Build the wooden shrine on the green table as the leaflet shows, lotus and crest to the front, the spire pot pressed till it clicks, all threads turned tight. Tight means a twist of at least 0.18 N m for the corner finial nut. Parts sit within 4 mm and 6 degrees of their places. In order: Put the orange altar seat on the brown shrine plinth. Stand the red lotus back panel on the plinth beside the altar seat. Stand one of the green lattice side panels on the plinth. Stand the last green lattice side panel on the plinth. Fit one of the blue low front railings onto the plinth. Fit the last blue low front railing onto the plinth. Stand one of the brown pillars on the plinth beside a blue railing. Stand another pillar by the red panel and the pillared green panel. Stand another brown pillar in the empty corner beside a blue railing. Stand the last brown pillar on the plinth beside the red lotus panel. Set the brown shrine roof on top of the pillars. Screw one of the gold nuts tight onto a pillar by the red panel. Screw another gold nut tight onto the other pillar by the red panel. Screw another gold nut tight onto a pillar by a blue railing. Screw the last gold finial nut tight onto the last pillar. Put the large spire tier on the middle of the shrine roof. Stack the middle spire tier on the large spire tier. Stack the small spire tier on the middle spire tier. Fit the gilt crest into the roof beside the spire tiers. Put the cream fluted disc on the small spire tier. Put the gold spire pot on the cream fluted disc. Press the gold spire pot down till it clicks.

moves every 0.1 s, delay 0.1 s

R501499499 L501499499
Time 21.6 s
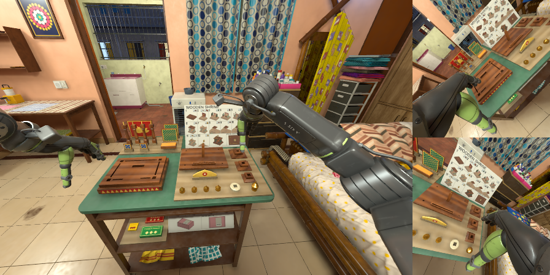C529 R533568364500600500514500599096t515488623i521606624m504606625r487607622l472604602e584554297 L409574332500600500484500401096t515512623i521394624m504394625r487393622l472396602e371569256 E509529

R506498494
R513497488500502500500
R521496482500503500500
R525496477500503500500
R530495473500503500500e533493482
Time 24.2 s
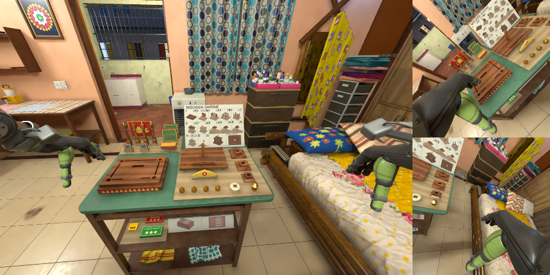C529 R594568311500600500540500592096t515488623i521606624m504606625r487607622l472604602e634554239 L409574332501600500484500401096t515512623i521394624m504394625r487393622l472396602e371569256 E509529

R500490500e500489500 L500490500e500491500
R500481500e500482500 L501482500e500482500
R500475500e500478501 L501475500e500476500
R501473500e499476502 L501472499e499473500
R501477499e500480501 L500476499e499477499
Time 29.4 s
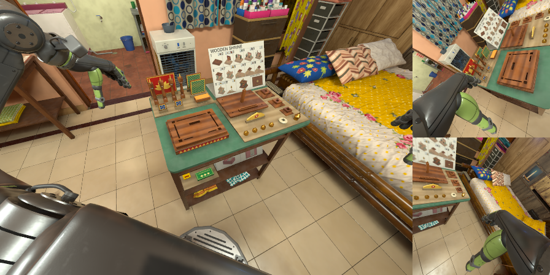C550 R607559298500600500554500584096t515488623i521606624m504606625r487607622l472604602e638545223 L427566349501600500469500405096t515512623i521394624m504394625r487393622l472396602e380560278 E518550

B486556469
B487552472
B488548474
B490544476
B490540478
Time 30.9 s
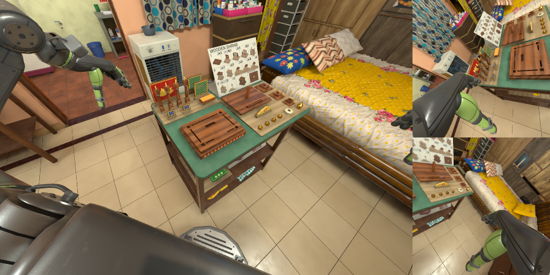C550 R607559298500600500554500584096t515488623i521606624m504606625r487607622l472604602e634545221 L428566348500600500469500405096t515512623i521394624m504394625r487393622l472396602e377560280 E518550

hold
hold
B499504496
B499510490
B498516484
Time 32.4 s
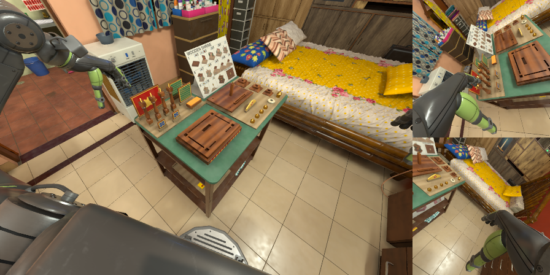C550 R606559298500600500554500584096t515488623i521606624m504606625r487607622l472604602e637545224 L427565349500600500469500405096t515512623i521394624m504394625r487393622l472396602e379560277 E518550

B495565435
B495565435
B495567433
B495567433
B496568432
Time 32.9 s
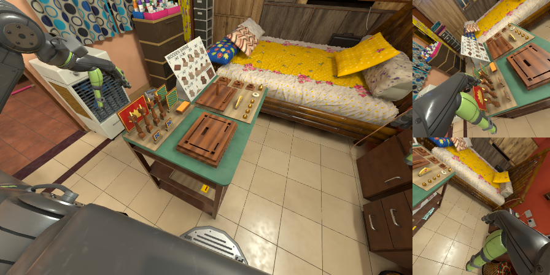C550 R607559298500600500554500584096t515488623i521606624m504606625r487607622l472604602e638545224 L427566349500600500469500405096t515512623i521394624m504394625r487393622l472396602e379560277 E518550

B496569432
B495567434
B495565435
B495562438
B496560440
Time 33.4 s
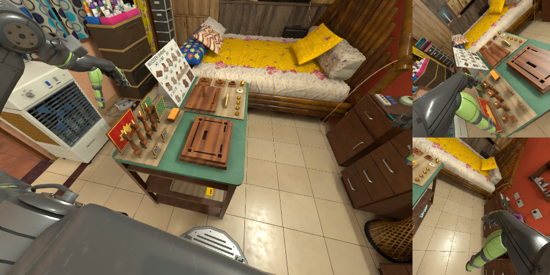C550 R607559298500600500554500584096t515488623i521606624m504606625r487607622l472604602e638545224 L428566349501600500469500405096t515512623i521394624m504394625r487393622l472396602e380560277 E518550

B496556443
B496553446
B495549451
B496545455
B496539460
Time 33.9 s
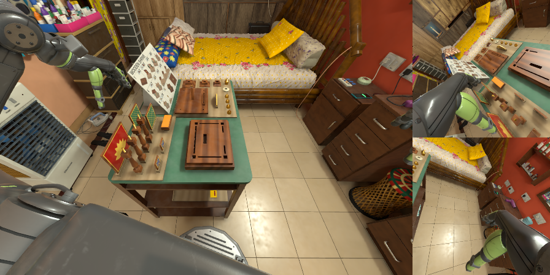C550 R607559298500600500554500584096t515488623i521606624m504606625r487607622l472604602e634545221 L427566348501600500469500405096t515512623i521394624m504394625r487393622l472396602e377560280 E518550

B496534465
B497529471
B498523477
B498517483
B498511489
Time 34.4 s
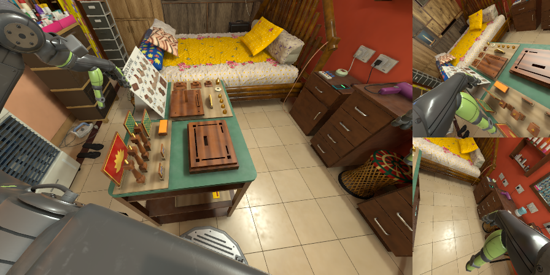C550 R607559298500600500554500584096t515488623i521606624m504606625r487607622l472604602e636545221 L428566348501600500469500405096t515512623i521394624m504394625r487393622l472396602e378560279 E518550

hold
hold
hold
hold
hold
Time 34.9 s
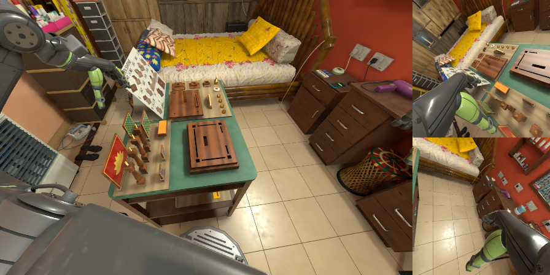C550 R607559298500600500554500584096t515488623i521606624m504606625r487607622l472604602e634545221 L427565348500600500469500405096t515512623i521394624m504394625r487393622l472396602e377560280 E518550

hold
hold
hold
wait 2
Li501500500r500505501
Lm501500500r500528499l501515506
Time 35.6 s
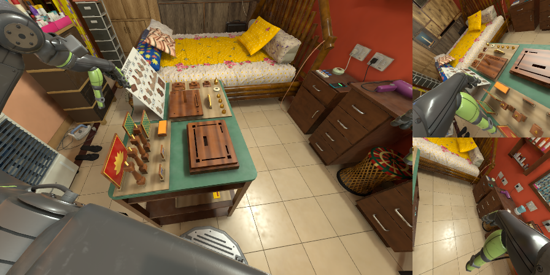C550 R607559298500600500554500584096t515488623i521606624m504606625r487607622l472604602e634545221 L427566348500600500469500405096t515512623i521394624m504394625r487393622l472396602e377560280 E518550

Li502500500m502500500r501560478l505546502
Lr502559452l507563478
Lr504535447l506547454
Lr502508466l504519457
Ll500500479
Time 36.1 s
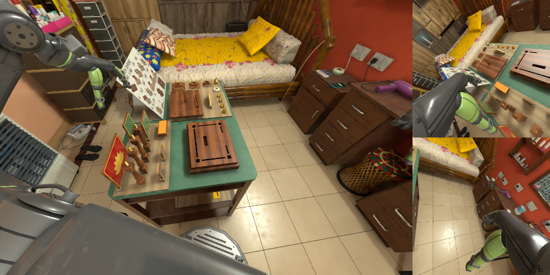C550 R607559298500600500554500584096t515488623i521606624m504606625r487607622l472604602e634545221 L427566348500600500469500405096t515512623i523394624m506394625r490461572l478462573e377560280 E518550

Ll500499493
hold
hold
L501501500499501500500
L501503501498503499500
L501505501498504499500e502505503
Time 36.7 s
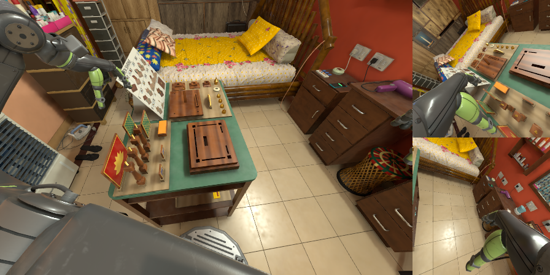C550 R607559298500600500554500584096t515488623i521606624m504606625r487607622l472604602e634545221 L428566349501600499468499405096t515512623i523394624m506394625r490460566l478461560e377560280 E518550

L502506501497505499500e502507504
L503508502497506499500e503505505
L504509503496507498500e503504505
L506510504496508498500e503504506
L507511504496510497500e504507507
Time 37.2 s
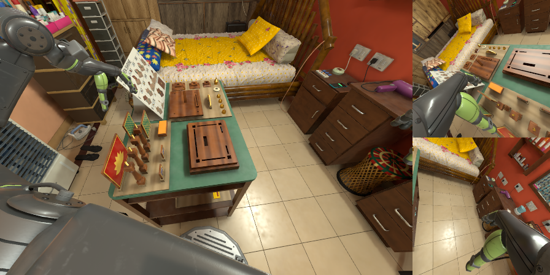C550 R607559298500600500554500584096t515488623i521606624m504606625r487607622l472604602e634545221 L429570350503600493459495409096t515512623i523394624m506394625r490460566l478461560e378562282 E518550

L508512504496511497500e504506507
L509512505496512497500e505504509
L510513506496512496500e506505510
L512513506496513496500e507504512
L513512507497514496500e507503512
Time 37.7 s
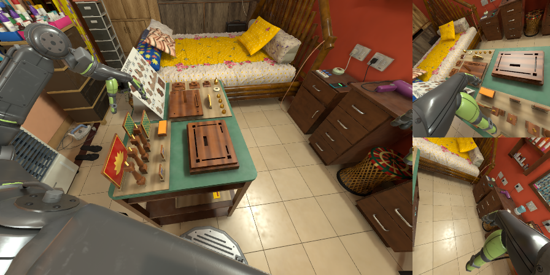C550 R607559298500600500554500584096t515488623i521606624m504606625r487607622l472604602e634545221 L433578353507598484439491421096t515512623i523394624m506394625r490460566l478461560e381565286 E518550

L514511507498515496500e508500514
L515511507498515496500e508500513
L515510508499514496500e509498515
L515509509500514496500e509496515
L514508509500514497500e510494516
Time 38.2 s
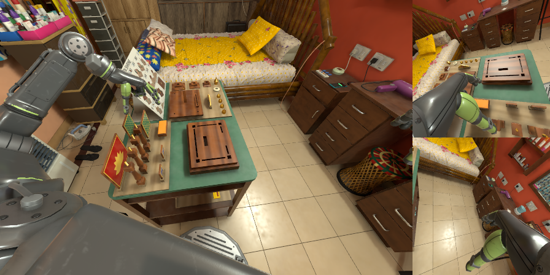C550 R607559298500600500554500584096t515488623i521606624m504606625r487607622l472604602e634545221 L441584357509597478420494441096t515512623i523394624m506394625r490460566l478461560e385565294 E518550

L513506509501514497500e510491516
L512505509502513497500e509490514
L510504510502512498500e509489513
L509502511503511499500e509488512
L507500511504511499500e509486512
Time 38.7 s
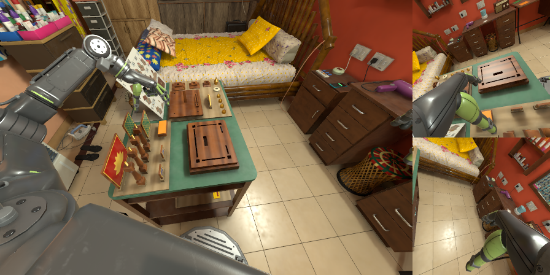C550 R607559298500600500554500584096t515488623i521606624m504606625r487607622l472604602e634545221 L447588363508597478408499462096t515512623i523394624m506394625r490460566l478461560e390561301 E518550

L504499511504510499500e509485512
L502498512505508500500e508486510
L500496512505507500500e507486508
Re500499499 L498495512505506501500e507484507
L495494512506505501500e506484505
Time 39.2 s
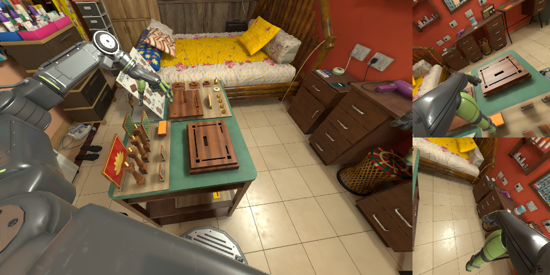C550 R607560298500600500554500584096t515488623i521606624m504606625r487607622l472604602e634545220 L449588370506599485403502477096t515512623i523394624m506394625r490460566l478461560e395554307 E518550

L494493511506504501500e505484504
L493492510505504501500e505485503
L493492509505503502500e504487502
L493492508505502502500e503490502
L493493507504502502500e503491501
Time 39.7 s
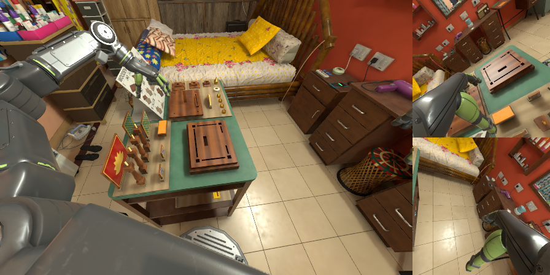C550 R606559298500600500554500584096t515488623i521606624m504606625r487607622l472604602e634545220 L445584377502600495401501484096t515512623i523394624m506394625r490460566l478461560e397545309 E518550

L493494505503502501500e503491501
L495494504503501501500e502492500
L496495503e502495501
L498496501501500500500e501496500
L499498500501501500500e500500499
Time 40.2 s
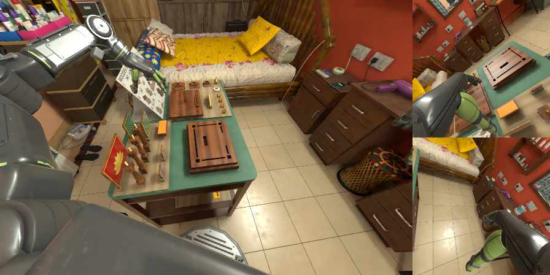C550 R606559298500600500554500584096t515488623i521606624m504606625r487607622l472604602e634545220 L442582380501600499401500486096t515512623i523394624m506394625r490460566l478461560e398541309 E518550

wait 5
L500498498
hold
L500498498
hold
hold
L500510499t500497501i501504501m500504500
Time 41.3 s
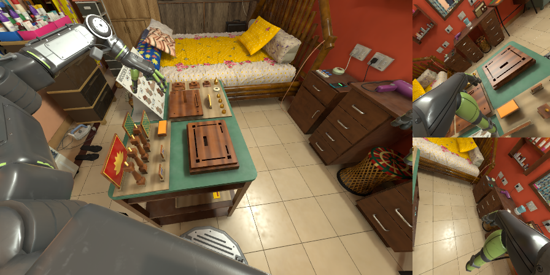C550 R607559298500600500554500584096t515488623i521606624m504606625r487607622l472604602e634545220 L442582380500600500401500487096t515512623i523394624m506394625r490460566l478461560e398541309 E518550

L501522499t500488501i500515501m500512500
L501532499500499499500i500514501m500512500
L500538499t500490501i500504500m500505500
L500545499t500489501i500503500m500505500r500500499l501500499e499513500
L501549499500500499500t500497500i500501500e501513501
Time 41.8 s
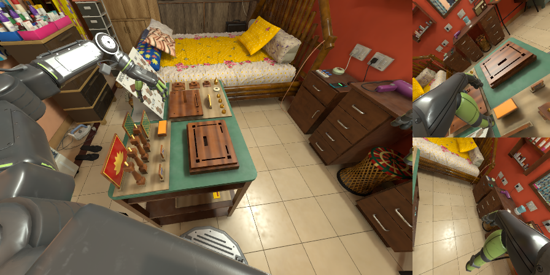C550 R607559298500600500554500584096t515488623i521606624m504606625r487607622l472604602e634545220 L442595380501600500401501486079t515500624i523408626m506405625r490460566l478461560e397546309 E518550

L501550499t500487500i500507500m500507500r500500499
L501547499500500499500t500503499i500499500m500501500r500500501
L501540499i500499500r500500501l500500501
L501534499
L501526499t500503500
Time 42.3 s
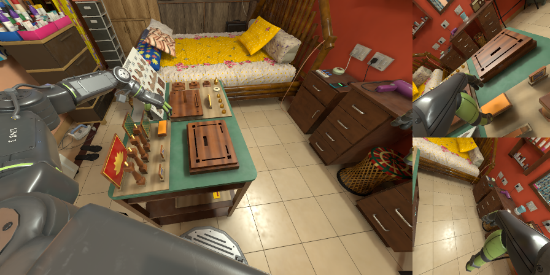C550 R607559298500600500554500584096t515488623i521606624m504606625r487607622l472604602e634545220 L443620380502600500401502485070t515495625i523409626m506409625r490460566l479461559e399555311 E518550

L501518499
L500510499
L500504499
hold
hold
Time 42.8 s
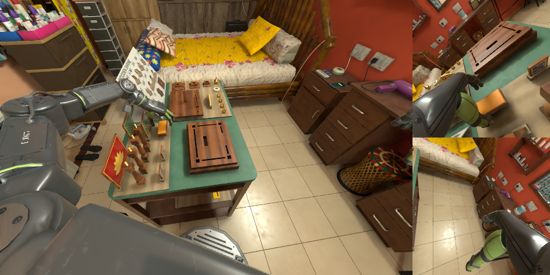C550 R606559298500600500554500584096t515488623i521606624m504606625r487607622l472604602e634545220 L443629380502600500401502485074t515498625i523409626m506409625r490460567l479461560e400559312 E518550

L497508500500499500500t500495500i500504500m500506500e503500502
L494517501501498500500t500489500i500510500m500512500
L496519501t500489500i500511500m500512500
L499516500t500489500i500511500m500512500
L500509499500500500500t500490500i500511500m500505500
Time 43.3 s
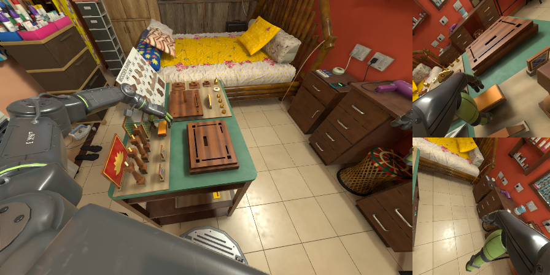C550 R607559298500600500554500584096t515488623i521606624m504606625r487607622l472604602e634545220 L441635381502600501401502483056t515489625i523418626m506419625r490460567l479461560e401561312 E518550

Lt500491500i500505500m500505500
Lt500498500i500505500m500504500
Lt500495499i500505499m500504499r500500499l500500499
L500497499t502479495i499513497m500510497r500500497l500500498
L500488499t504464488i498518495m500516494l501500497
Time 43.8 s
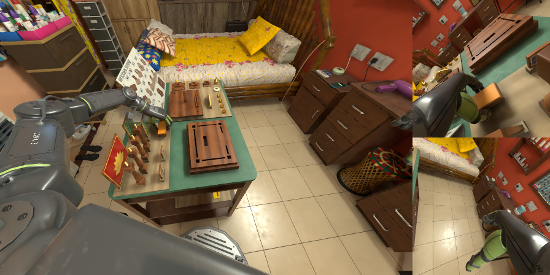C550 R606559298500600500554500584096t515488623i521606624m504606625r487607622l472604602e634545220 L441638381502600501401502483041t515482625i524426626m506426626r490460566l479461560e402562313 E518550

L500477499t504462487i498519495m500516494r500500497
L506469496i498520494m499518494r500500497l501499497
L515468492t503467489i498519495m499517495r500500497
L528474487t502471492i498517496m500514496r500500497l500500498
L540482483500499499500t502477494i499514497m500511497r500500497l500500498e498487500
